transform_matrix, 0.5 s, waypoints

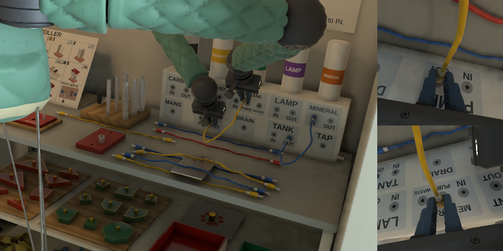R 893 20 1024, 53 37 -76, -58 82 -1, 12. L 840 121 903, 52 37 -77, -58 81 0, 13. Base. Camera -172 -1197 1535, 53 77 -37, 84 -53 9
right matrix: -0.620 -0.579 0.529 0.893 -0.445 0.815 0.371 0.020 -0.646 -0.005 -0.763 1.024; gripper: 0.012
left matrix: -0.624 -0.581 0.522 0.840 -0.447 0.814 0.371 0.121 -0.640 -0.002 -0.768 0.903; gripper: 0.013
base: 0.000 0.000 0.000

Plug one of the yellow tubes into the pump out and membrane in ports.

right matrix: -0.621 -0.579 0.529 0.893 -0.445 0.815 0.371 0.019 -0.646 -0.005 -0.763 1.024; gripper: 0.000
left matrix: -0.624 -0.582 0.522 0.857 -0.448 0.813 0.371 0.133 -0.641 -0.002 -0.768 0.904; gripper: 0.000
